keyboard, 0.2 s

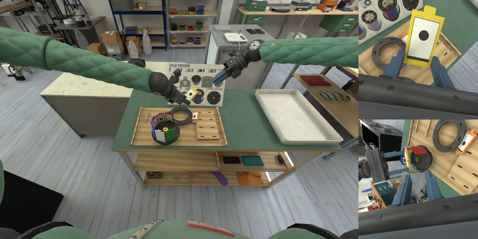R 180 395 606, -74 67 -8, 57 68 47, 26. L 26 474 558, 53 74 41, 61 1 -79, 51. Base. Head 0 48. Camera 743, 0 75 66, 100 0 0

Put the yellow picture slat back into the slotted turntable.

R> a36 r3 w5 k4 e2 j6 L> a11 r9 s3 i2 e1 l2 x10
